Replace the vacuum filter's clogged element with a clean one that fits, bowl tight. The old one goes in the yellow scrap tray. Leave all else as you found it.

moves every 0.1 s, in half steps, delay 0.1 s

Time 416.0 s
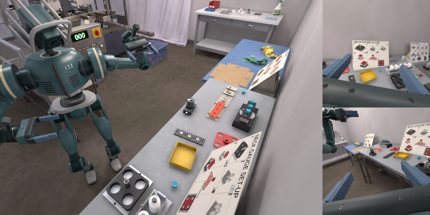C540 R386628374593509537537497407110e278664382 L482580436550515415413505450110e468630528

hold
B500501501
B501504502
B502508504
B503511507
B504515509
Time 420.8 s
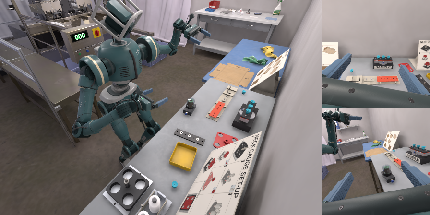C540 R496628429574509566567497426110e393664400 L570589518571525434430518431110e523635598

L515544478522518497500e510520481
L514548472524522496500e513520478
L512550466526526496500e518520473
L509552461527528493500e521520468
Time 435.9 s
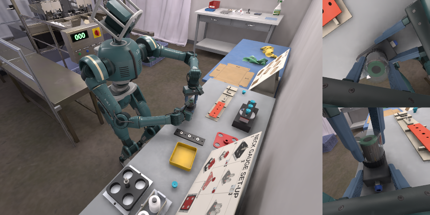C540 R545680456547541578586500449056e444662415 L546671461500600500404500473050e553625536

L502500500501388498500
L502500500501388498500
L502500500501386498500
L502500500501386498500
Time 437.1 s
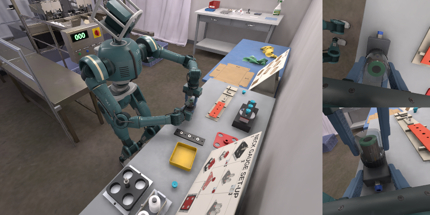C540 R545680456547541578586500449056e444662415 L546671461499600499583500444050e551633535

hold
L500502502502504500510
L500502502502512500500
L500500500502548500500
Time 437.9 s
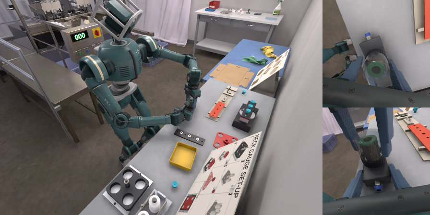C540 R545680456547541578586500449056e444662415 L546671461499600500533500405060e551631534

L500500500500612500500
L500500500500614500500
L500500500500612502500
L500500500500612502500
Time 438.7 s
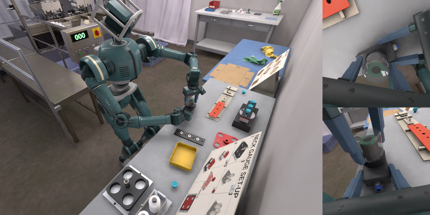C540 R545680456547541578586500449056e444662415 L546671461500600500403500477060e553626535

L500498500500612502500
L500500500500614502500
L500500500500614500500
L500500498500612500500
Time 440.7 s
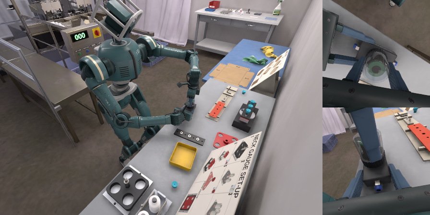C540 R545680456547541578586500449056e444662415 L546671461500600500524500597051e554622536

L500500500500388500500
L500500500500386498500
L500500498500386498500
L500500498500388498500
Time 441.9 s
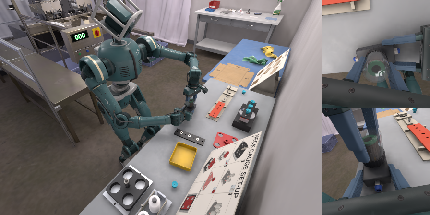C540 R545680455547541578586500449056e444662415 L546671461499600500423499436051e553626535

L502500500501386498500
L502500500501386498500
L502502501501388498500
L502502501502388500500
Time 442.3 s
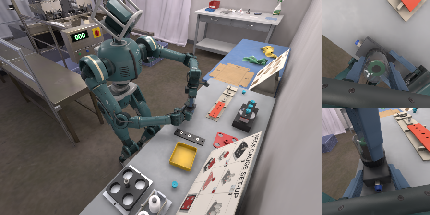C540 R545680455547540578586500449056e444662415 L546671461499600499496499400051e552629535

L502502501502386500500
L502500501504386499500e499504496
L500502502502396500500
L500502502502434500500
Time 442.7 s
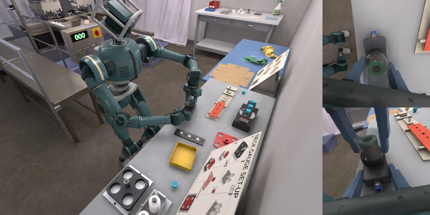C540 R545680456547541578586500449056e444662415 L546671460499600499571500429051e551631535

hold
L502502501502496500500
hold
L500502502502500501510
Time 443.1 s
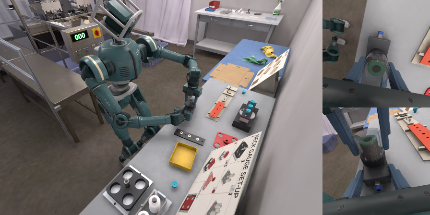C540 R545680456547541578586500449056e444662415 L546671460500600499583500444051e551631535

L500502502502502500500
L500500500502512500500
L500498500502548500500
L500500500500586502500
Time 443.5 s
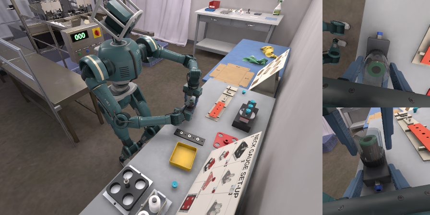C540 R545680456547541578586500449056e444662415 L546671461500600500579500438061e551631535

L500500500500606502500
L500500500500612500500
L500500500500614500500
L500500500500614500500
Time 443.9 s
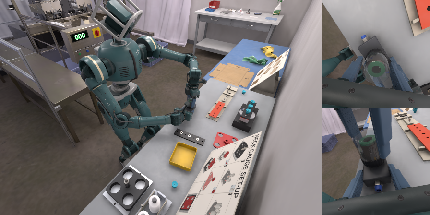C540 R545680456547541578586500449056e444662415 L546671461500600500512500401061e552629535

L500500500500612502500
L502498500500612502500
L502500500500612500500
L500500500500612500500
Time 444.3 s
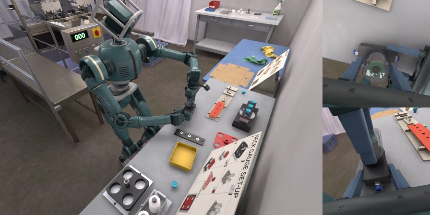C540 R545680456547541578586500449056e444662415 L547671461500600501435501424061e552627535

L500500500500614502500
L500500500500614502500
L500500500500612500500
L500500500500612500500
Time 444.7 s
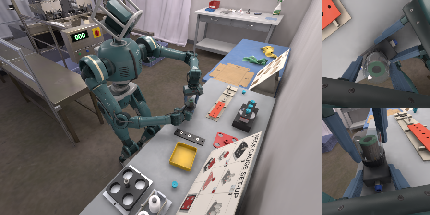C540 R545680456547541578586500449056e444662415 L546671461501600500400501508061e553624535

L500500498500612502500
L500500498500614502500
L500500500500614500500
L500500500500612500500
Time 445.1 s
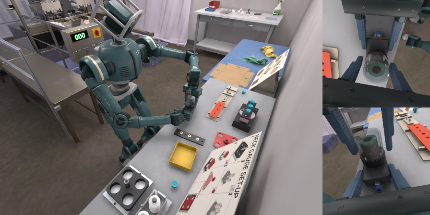C540 R545680456547541578586500449056e444662415 L546671461500600500431500573061e553623535

L500500500500612502500
L500500500500614502500
L500500500500614500500
L500500500500612500500
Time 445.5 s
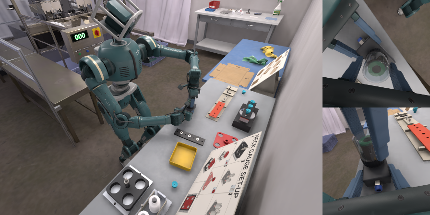C540 R545680456547541578586500449056e444662415 L546671461500600499508501600061e553622536

L500500500500610502500
L500500500500602502500
L500500500500566500500
hold
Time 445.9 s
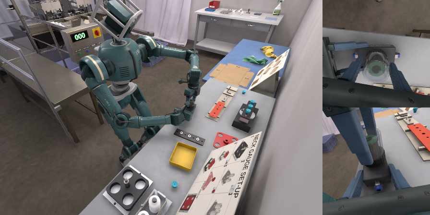C540 R545680456547541578586500449056e444662415 L546671461499600499575501567061e554621536

hold
L500500500500500500480
hold
hold
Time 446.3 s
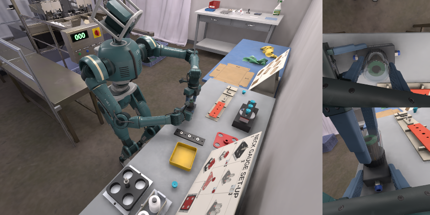C540 R545680456547541578586500449056e444662415 L546671461500600499578501563052e554620536

hold
L500500500500492500500
L500500500500452500500
L500500500500412500500
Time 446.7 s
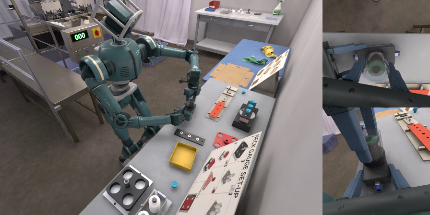C540 R545680456547541578586500449056e444662415 L546671461500600499574501568051e554621536

L500500500500392498500
L500498500500388498500
L500498500500388500500
L500498500500388500500e500500500
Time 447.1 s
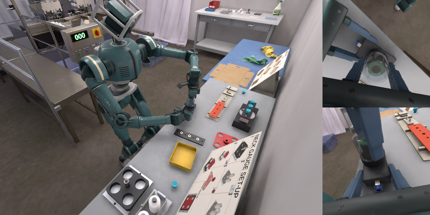C540 R545680456547541579586500449056e444662415 L546671461500600499504501600051e553622536

L500498500500386498500
L500498500501386498500
L502498500501386498500
L502498500500388498500
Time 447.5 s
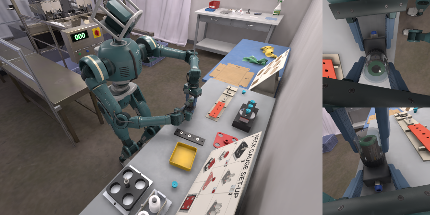C540 R545680456547540579586500449056e444662415 L546671461500600500428500570051e553623536

L502498500500388498500
L500498500500388498500
L500498500501386498500
L500498500501386498500
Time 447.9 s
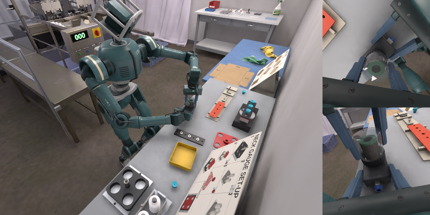C540 R545680456547540578586500449056e444662415 L546671461500600500400500494051e553625536

L500498500501386498500
L502498500500388500500
L502498500500388500500
L500498500501386498500
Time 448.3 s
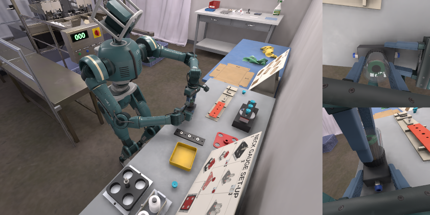C540 R545680456547541578586500449056e444662415 L546671461499600500438500422051e553627535

L500498500501386498500
L500498502502388500500
L502498501500388500500
L500496502502386500500e500502498
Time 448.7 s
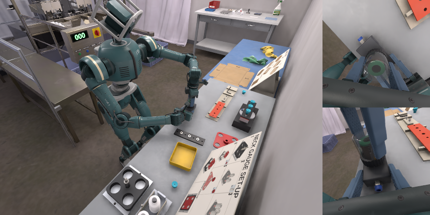C540 R545680456547541578586500449056e444662415 L546671461499600500516500401051e552629535

L500496500502386500500
L500498500501396498500
L500496500500436500500
L498492500500476500500
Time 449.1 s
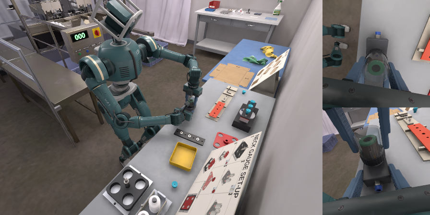C540 R545680456547541578586500449056e444662415 L546670461500600500582500443051e551630534

hold
hold
hold
R500500500500500500514 L500486498
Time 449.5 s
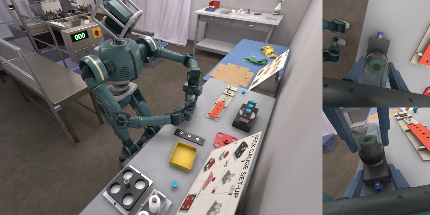C540 R545680456547541578586500449056e444662415 L546669461500600500583500445051e552630534

L500470498498502500500e506476499
L500448500498508500500e511452503
R500496500 L505434503498512499500e513434503
R500486500 L518438508489514490500e510448524
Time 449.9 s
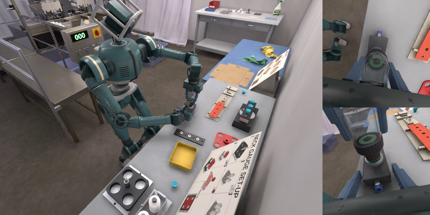C540 R545681456547541578586500449070e444662415 L546661461500600499581500441051e553625534

R500474500 L535454518479514481500
R501466504499508502500e495500495 L550470527468512471500
R503468505497516505500 L562478532460510465500
R504476507493524506500 L564480533459510461500e482512616
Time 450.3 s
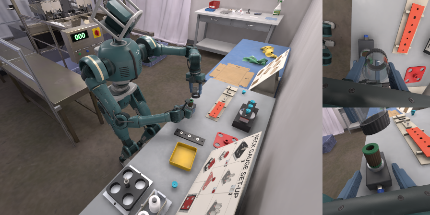C540 R545675456549542576584501445070e443662414 L555652465516597481573476436051e554618545

R506484509492530508500 L566478535459510459500
R505488511494532508500 L566478535460512456500
R505486511494532508500 L562476534464514455500
R504486509492532508500 L546480526474514463500
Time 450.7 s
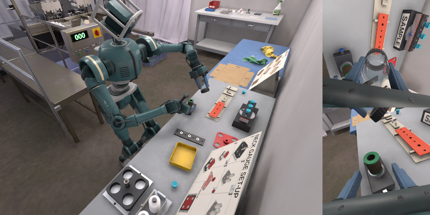C540 R546672458562549562570501429070e440662412 L569647472540578451554437444051e548619570

R504486509492532508500 L529486517485512473500
R504486509494532508500 L515494509494506485500
R504488507494530508500
R501492506496524507500
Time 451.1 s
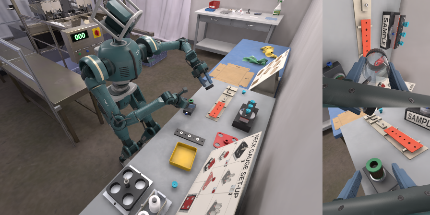C540 R547668460571556543552501414070e440662412 L574645475549565441539424448051e542617582

R501494504497516505500 L500500500500500500500
hold
hold
hold
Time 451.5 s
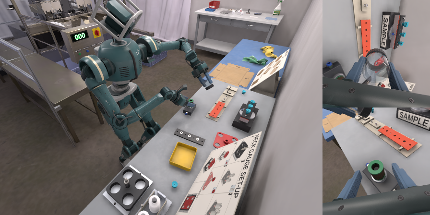C540 R547668461573559535543500410070e442663414 L574645475549565441539424448051e542617583

R512508505500500500480
R523518511
R523520511
R516514506
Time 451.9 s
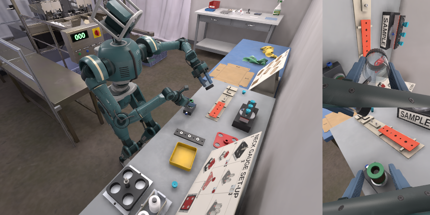C540 R550670462573559535543500410052e443663416 L574645475549565441539424448051e542617583

R507506504
hold
hold
R500500500500500500472
hold
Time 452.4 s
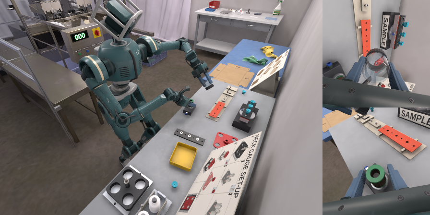C540 R551671463573559535543500410050e445663417 L574645475549565441539424448051e542617583

hold
hold
hold
hold
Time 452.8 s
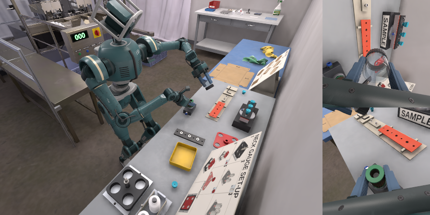C540 R551671463573559535543500410033e445663417 L574645475549565441539424448051e542617583

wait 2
R500486500
R500470498
R497450497
R495440489500502500500
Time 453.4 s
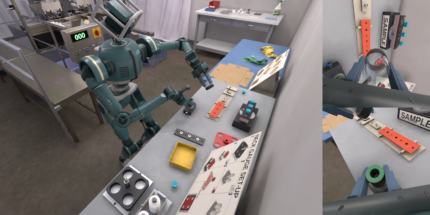C540 R551668463573559535543500410033e446662417 L574645475549565441539424448051e542617583

R486454460500508500500
R472478429500516500500
R463494408500520500500
R461500401500520500500
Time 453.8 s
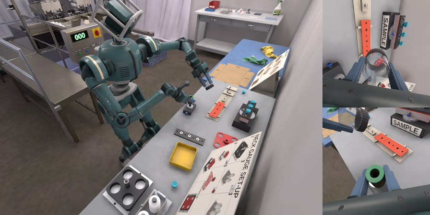C540 R548659455575559530537500407033e444659412 L574645475549565441539424448051e542617583

R460504397500522500500
R457504395500522500500
R457502395500522500500
R459502395500522500500
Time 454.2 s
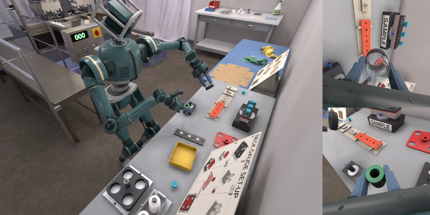C540 R539659433579558518522500403033e431660403 L574645475548565441539424448051e542617583

R459502395500522500500e443500477
R457502395500522500500
R457502395498522500500
R457502395498522500500
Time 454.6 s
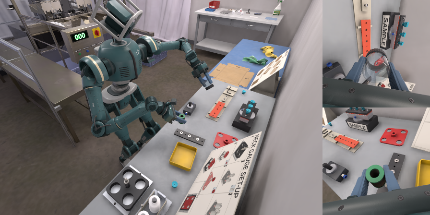C540 R530659410581558505506500400033e418660397 L574645475549565441539424448051e542617583

R457504395500522500500
R457506395500522500500
R458510397500522500500
R459512403500522500500
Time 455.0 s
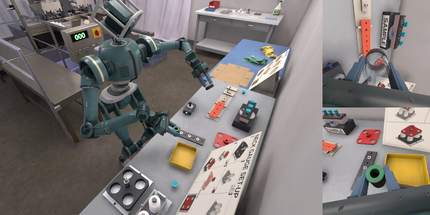C540 R521660387581558492490500401033e407658393 L574645475549565441539424448051e542617583

R468512423500518500500
R479508448500512500500
R490504476
hold
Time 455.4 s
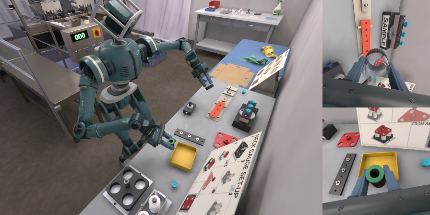C540 R514662371579558482477500403033e400656392 L574645475549565441539424448051e542617583

hold
R500500500
R502502500
R512506499
R524510498
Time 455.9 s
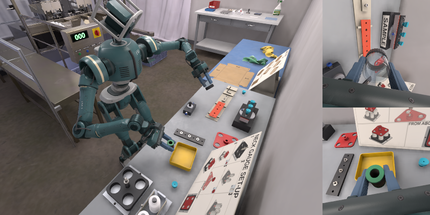C540 R514663370579558481477500403033e400656392 L574645475549565441539424448051e542617583

R545520497
R561530495
R563536495
R550540494
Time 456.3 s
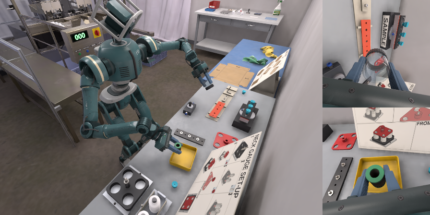C540 R524668369579558482477500403033e408657393 L574645475549565441539424448051e542617583

R528548497
R510550500
R502540500
R500526500
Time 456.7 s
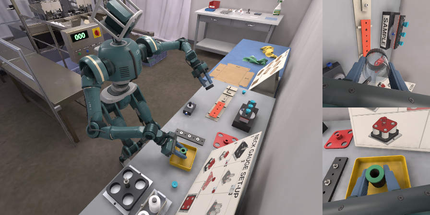C540 R529678368579558481477500403033e414660396 L574645475549565441539424448051e542617583

hold
hold
hold
R500500500500500500521
hold
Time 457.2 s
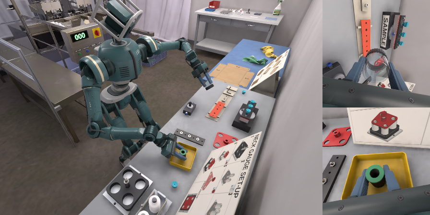C540 R529680368579558481477500403033e414661397 L574645475549565441539424448051e542617583

hold
hold
hold
hold
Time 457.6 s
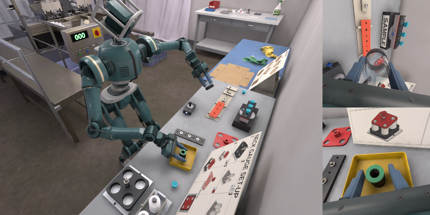C540 R529680368579558481477500403054e414661397 L574645475549565441539424448051e542617583

R498494500
R496482501
R490462500
R486442501
R479432499500502502516
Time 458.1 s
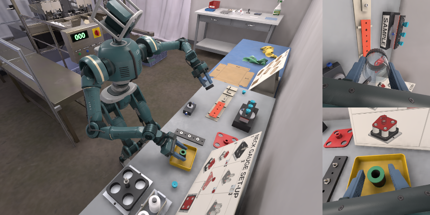C540 R528676368579558481477500403054e413660396 L574645475549565441539424448051e542617583

R471430493500504502500
R455434478500510500500
R439440462500516498500
R427448448500518500500
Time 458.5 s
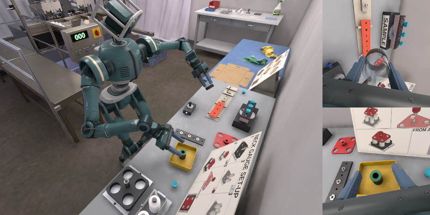C540 R522661366578558478473500404070e409655392 L574645475549565441539424448051e542617583

R422458443500520500500
R417470442500520500500
R413484441498520500500
R413492439498520499500
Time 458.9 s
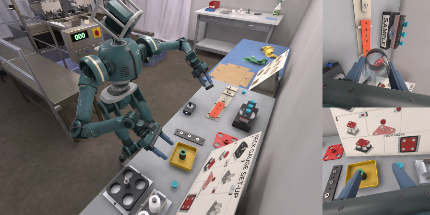C540 R505652355575558467459500409070e397651389 L574645475549565441539424448051e542617583

R412498438500520498500
R410500438500520500500
R410500438500520500500
R410500438500520500500
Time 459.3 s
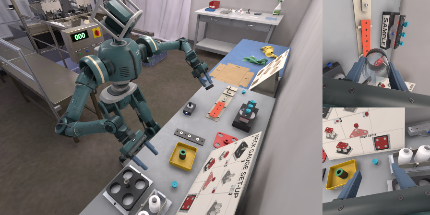C540 R483651340568557455445500417070e377645390 L574645475549565441539424448051e542617583

R408500439500522500500
R408500439498522500500e444472514
R410500438498520500500e448472515
R410502438500520500500e452472516
